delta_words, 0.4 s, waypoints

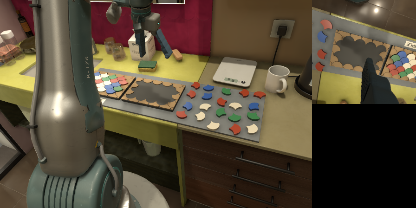R -94 413 748, -10 99 4, -91 -11 41, 90. Base. Camera 1500, -8 67 74, 99 12 0

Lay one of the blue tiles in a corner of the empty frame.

R down 92 tipaway 0 B500500500
